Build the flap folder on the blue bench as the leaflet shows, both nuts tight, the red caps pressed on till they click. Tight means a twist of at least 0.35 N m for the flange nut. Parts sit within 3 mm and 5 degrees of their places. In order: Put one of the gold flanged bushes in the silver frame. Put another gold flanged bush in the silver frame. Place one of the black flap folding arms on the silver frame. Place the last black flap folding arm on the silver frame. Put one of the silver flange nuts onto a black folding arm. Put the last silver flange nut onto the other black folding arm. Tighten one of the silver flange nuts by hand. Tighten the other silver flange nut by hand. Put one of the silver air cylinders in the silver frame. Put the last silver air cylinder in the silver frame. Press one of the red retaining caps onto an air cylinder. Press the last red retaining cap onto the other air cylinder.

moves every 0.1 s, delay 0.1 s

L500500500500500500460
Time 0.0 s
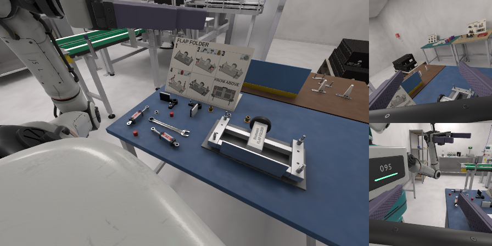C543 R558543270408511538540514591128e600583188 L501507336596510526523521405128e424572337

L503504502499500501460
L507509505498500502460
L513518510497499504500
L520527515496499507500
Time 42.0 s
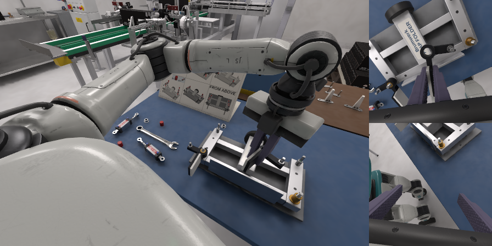C543 R593587246448575540585545527128e602564154 L549590309499600500566501425012e487534343

L533503458499486499500
L531505461499486499500
L526508467500487499500
L518509478500491499500
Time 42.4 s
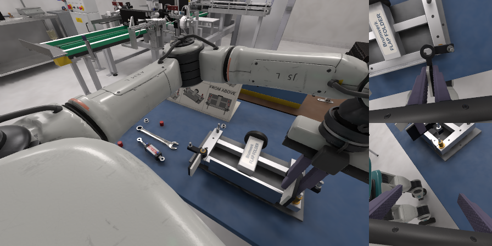C543 R593587246448575540585545527128e602564154 L563592291499600500581500441012e504534333

L509509488500494499500
L503506495
hold
R500500499
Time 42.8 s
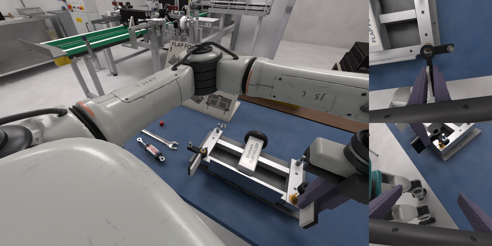C543 R593587246448575540585545527128e602564154 L567595286500600500585500447012e506535330

hold
hold
L501502501
L501505502
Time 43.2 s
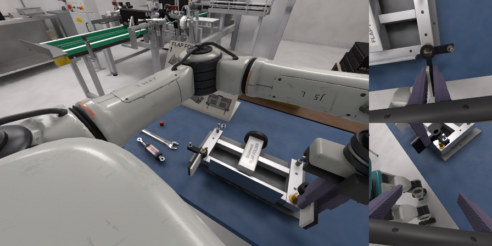C543 R593587246448575540585545527128e602564154 L567595286500600500585500447012e506535330

L500508502
L500509501
L500509500
L500509499
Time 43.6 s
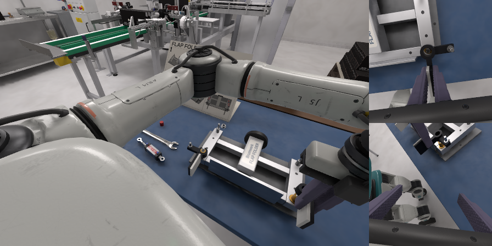C543 R593587246448575540585545527128e602564154 L567599287500600500585500447012e506537331

L500507500
L500504500
L500503500
L500504500
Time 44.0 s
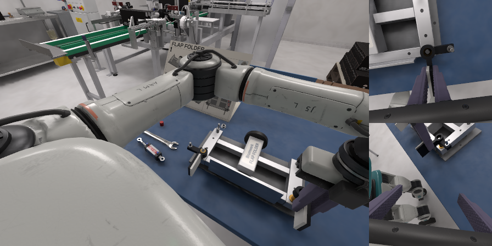C543 R593587246448575540585545527128e602564154 L567602287500600500585500447012e506538331

L500507500
L500510500
L500510500
L500507500
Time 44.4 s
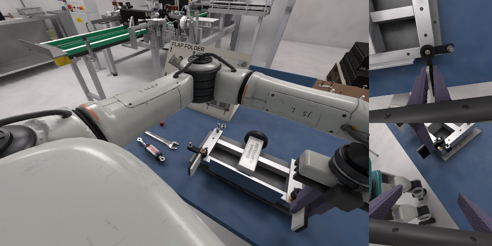C543 R593587246448575540585545527128e602564154 L567605287500600500585500447012e506540331

L500504500
hold
hold
hold
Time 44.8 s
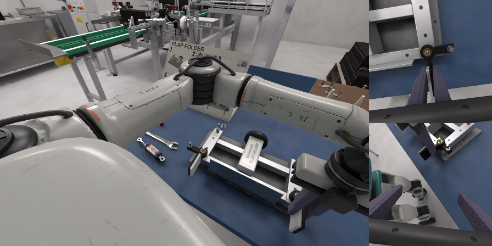C543 R593587246448575540585545527128e602564154 L567607287500600500585500447012e506541331

L500500500500500500513
hold
hold
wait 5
L500492500
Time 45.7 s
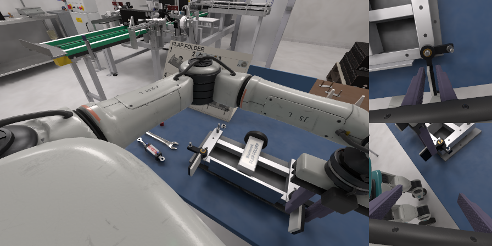C543 R593587246448575540585545527128e602564154 L567607287500600500585500447025e506541331

L500483501500500500514
L499472504
L498465509
L493466522503499499500
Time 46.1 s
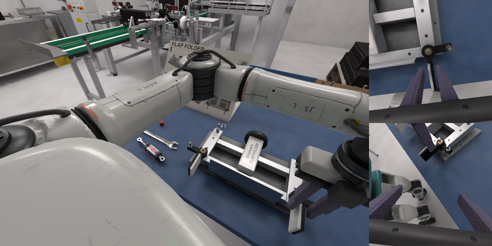C543 R593587246448575540585545527128e602564154 L567597288500600500585500447039e505535332

L489471536505499498500
L488478544505500497500
L487484547506500497500
L486490549506500497500
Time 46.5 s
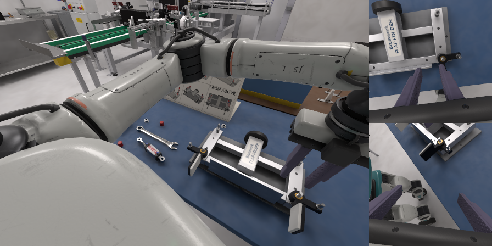C543 R593587246448575541585545527128e602564154 L562586305505600507585500448039e494529339

L485493549506500497500
L485496550507499496500
L486498550507499496500
L486501549507500497500
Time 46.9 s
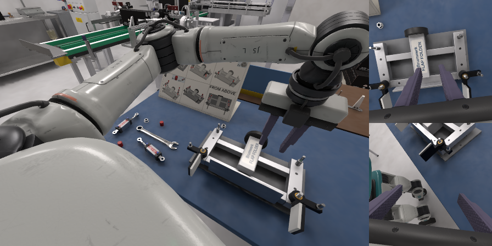C543 R593587246448575541585545527128e602564154 L556583327510598517586500448039e479529346

L486504549507500497500
L486507549506499497500
L486510549506499496500
L486513548507500496500
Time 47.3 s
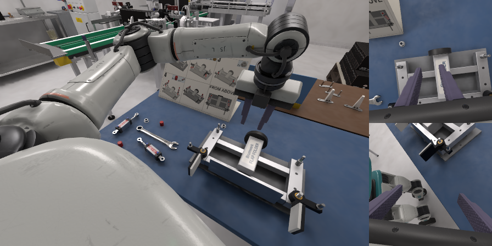C543 R593587246448575541585545527128e602564154 L549585349515595526586500449039e465532350

L486516547507500496500
L487520545507499496500
L489524541507499496500
L491528532507500496500
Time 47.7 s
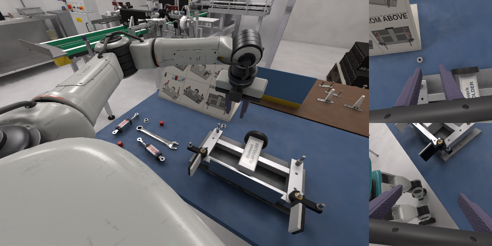C543 R593587246448575541585545527128e602564154 L543593369521591535586500449039e454538351

L494529523506500496500e485509500
L497524512505500497500e492506500
Re500504501 L500515504e497506500
L500507501
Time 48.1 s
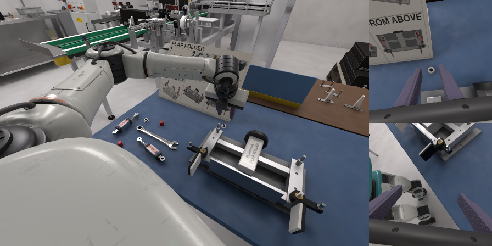C543 R593586246448575541585545527128e603564154 L541604378525587543586500449039e449540351

hold
R500501500500500500500
hold
R500500500 L500501500
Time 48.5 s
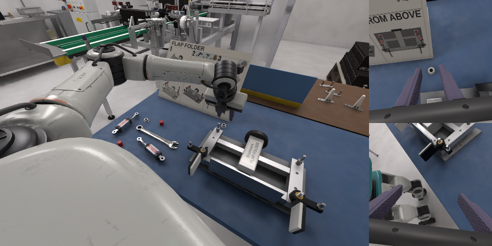C543 R593587246448575541585545527128e602565154 L541605378525587543586500449039e449541351

L501505501500502500500
L501510503500505500500
L501516505500506500500
L503520505500506499500
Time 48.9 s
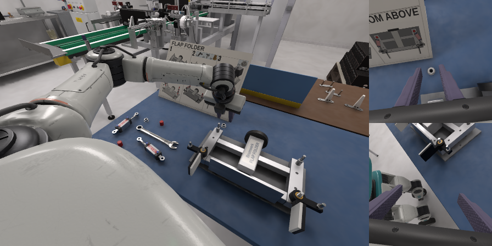C543 R593587246448575541585545527128e602565154 L542609379527587541583500444039e448543351

L503521505500505499500
L503519505501503500500
L503515504
L502510502
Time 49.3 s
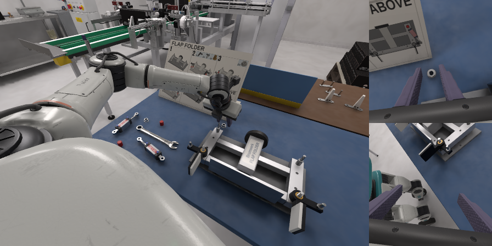C543 R593587246448575541585545527128e602565154 L543618381530587540580500440039e449546351

L501504501
hold
hold
L500500500500500500461
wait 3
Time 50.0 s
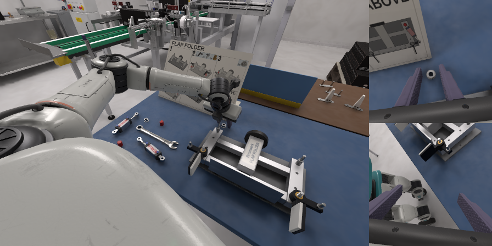C543 R593587246448575541585545527128e602565154 L543619382530587540580500440039e449547351

hold
hold
hold
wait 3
L500491500
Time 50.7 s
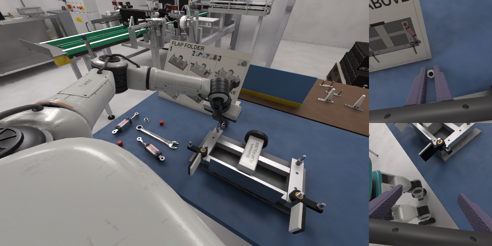C543 R593587246448575541585545527128e602565154 L543619382530587540580500440016e449547351

L500481497500501500500
L500473486499504500500
L501469472499507501500
L502468461499509502500e497484501
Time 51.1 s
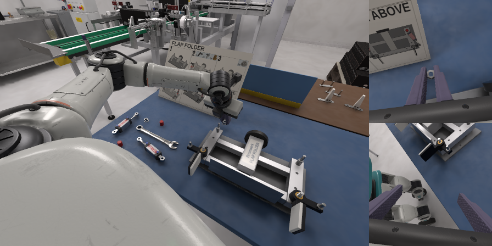C543 R593587246448575541585545527128e602565154 L543610377532587539578500437016e447543351

Re499496497 L503472455499511502500
L503476451498512502500
L504478449498512501500
L506481447499513501500
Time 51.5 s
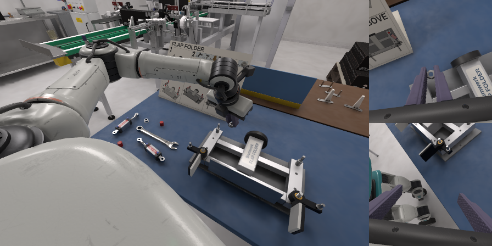C543 R593587246448575541585545527128e602564154 L544599360535588533568501426016e447538351

L509483447499513501500
L514486447499513500500
L517490447499513500500
L521494448499513500500
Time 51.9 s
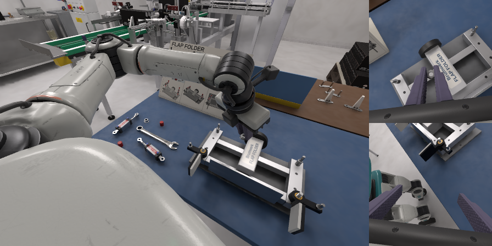C543 R593587246448575541585545527128e602564154 L550591333541588524550500413016e457535351

L524497449500513500500
L527500451500513499500
L528502452500513498500e539500491
L526506456500513498500e536500489
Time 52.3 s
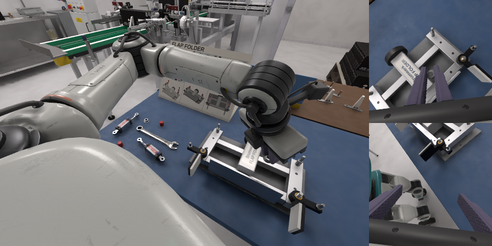C543 R593587246448575541585545527128e602564154 L561590311545588515531500405016e475534348

L523508462500511498500e530504490
L516510474500509498500e519507493
L508510487500506498500e506506498
L503506495
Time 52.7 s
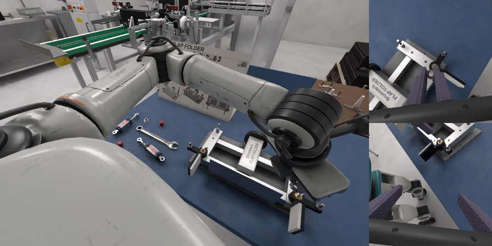C543 R593587246448575541585545527128e602565154 L569594297549587509516501401016e484536345

hold
hold
hold
L505501501
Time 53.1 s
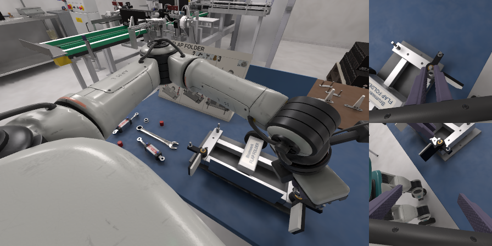C543 R593587246448575541585545527128e602564154 L570594296550586508515500401016e484536345

L511502502
L512502502
L509502501500501500500
L506504500
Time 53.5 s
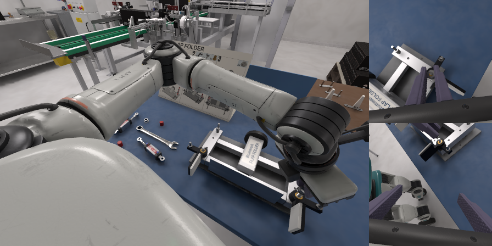C543 R593587246448575541585545527128e602564154 L574595296549587508515500401016e487537344

L503505501
L501505501
L500505500
L500505500
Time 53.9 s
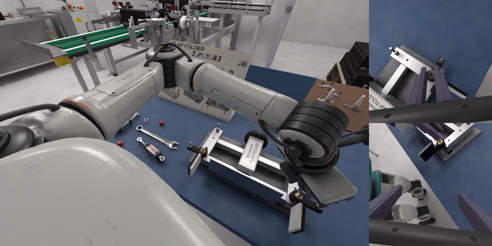C543 R593587246448575541585545527128e602564154 L575597297550587507515500401016e487538343

L500504500
L500504500
L500504500
L500504500
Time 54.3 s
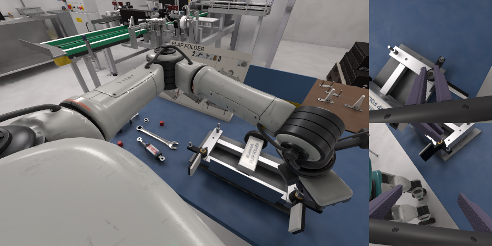C543 R593587246448575541585545527128e602564154 L575599297550587507515500401016e487539343

L500505500
hold
hold
L500501500500500500513
hold
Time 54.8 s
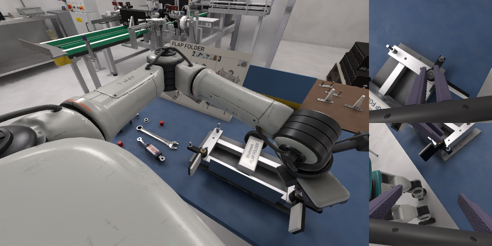C543 R593587246448575541585545527128e602564154 L575600297550586507515500401016e487540344

hold
hold
hold
hold
L500492500
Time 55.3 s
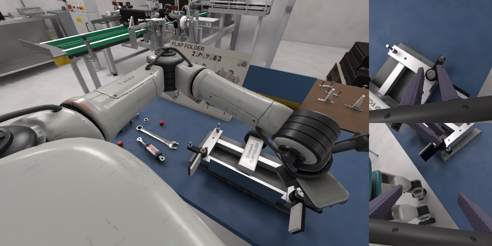C543 R593587246448575541585545527128e602564154 L575601297550586507515500401029e487540344

L497484502500499501510
L486481511499496501500
L473483521499493502500
L464489528498491502500
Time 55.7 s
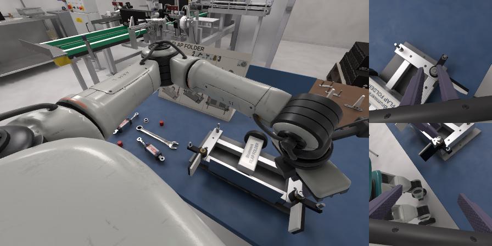C543 R593587246448575541585545527128e602564154 L569593301548587509520500402039e481536346

L459496531498490503500e457493513
L457501532498489503500
L457503532498489503500
L457505532499489503500
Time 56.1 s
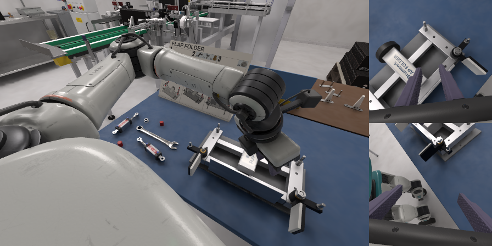C543 R593587246448575541585545527128e602564154 L550593315543589514536497407039e461536351

L457505532499489503500
L457504532499488503500
L457504532499488503500
L458504532499489502500e450501490
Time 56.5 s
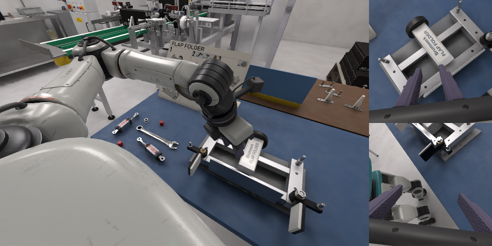C543 R593587246448575541585545527128e602564154 L531595330537591519552497415039e438537350

L458504532499489502500e452498486
L457504532500489502500
L457504532500489502500
L457504532500488502500
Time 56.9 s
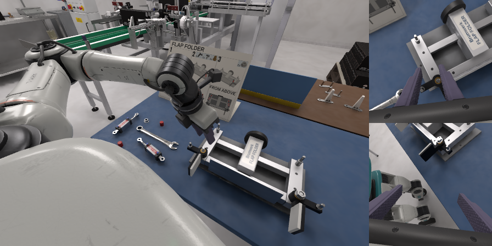C543 R593587246448575541585545527128e602564154 L511597344532592524566497424039e416538342

L457504532500488502500
L457503533501489501500
L458503533501489501500
L457504532501488501500
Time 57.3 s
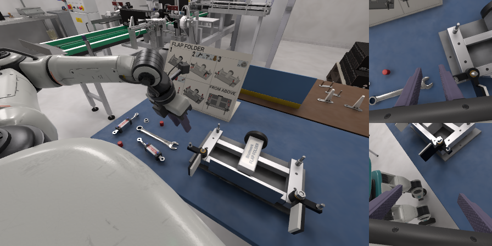C543 R593587246448575541585545527128e602564154 L492598358526592529578498437039e400539330

L457504532501488501500
L457503532501489501500e480502478
L458504532501489500500e483503480
L458505532501488500500e486502482
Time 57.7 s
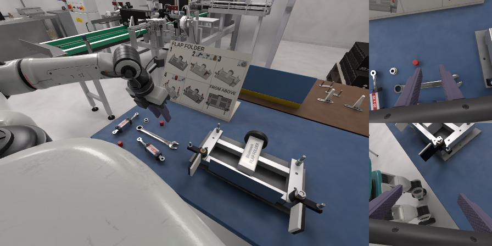C543 R593587246448575541585545527128e602564154 L473599373520592534588499452039e391539319

L458505531502488500500e489500485
L461507528502489500500e491500488
L467509525502490500500e494500492
L478510517502492500500e497500496
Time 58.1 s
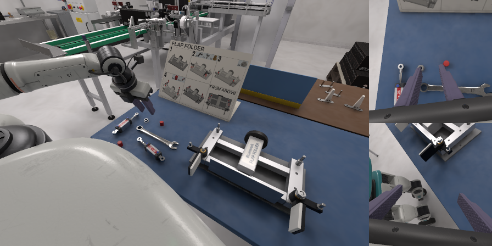C543 R593587246448575541585545527128e602564154 L456603385514591539595500467039e387539314

L488509509501495500500e499499499
L495506503e500499500
L499502500501499500500e500500501
Le500500500
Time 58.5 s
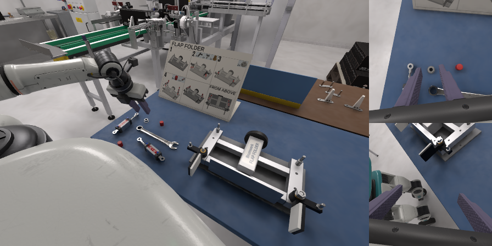C543 R593587246448575541585545527128e602564154 L453606388512591540596500472039e387539313

hold
L500501501
L501505502500499500500
L501511503500497500500
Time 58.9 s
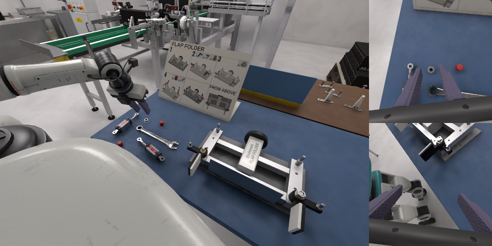C543 R593587246448575541585545527128e602564154 L453607388512591541596500473039e387539313

L501516504500497500500
L501520505500497500500
L501521505500497500500
L501519505500498500500
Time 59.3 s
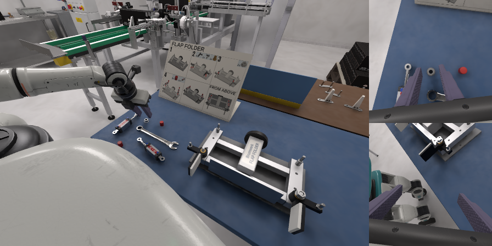C543 R593587246448575541585545527128e602564154 L453615390509591541597500478039e389539317

L501514504
L500510503
L500505501
hold
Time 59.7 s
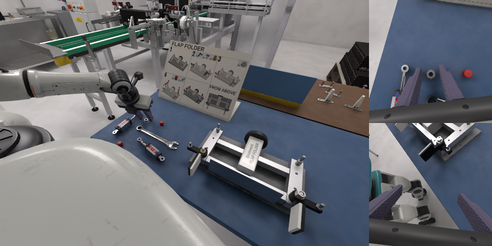C543 R593587246448575541585545527128e602564154 L454620391509591541598500478039e390539319

hold
L500500500500500500461
hold
hold
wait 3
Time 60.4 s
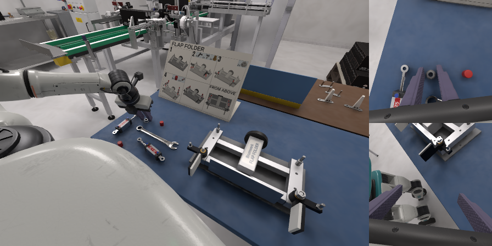C543 R593587246448575541585545527128e602564154 L454620391509591541598500478016e390539319

hold
hold
R498501505502496496460 L500491500
R496501510505490492460 L502482498500501500500
R493502517507482486460 L511477488499506501500e497502497
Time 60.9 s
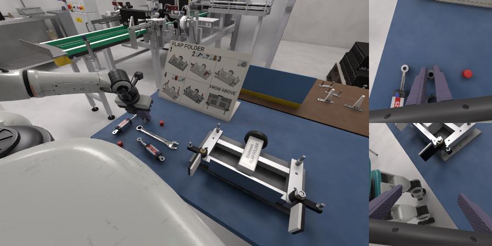C543 R592587248449576540586540532128e603565157 L454617391509591541598500478016e390539318

R491504522509475481500 L522474478497512502500e499504498
R489504527510470479460 L530476470497517502500
R488504529510468479460 L536481464497520502500
R488504529510466479460e509494539 L538485462497522502500
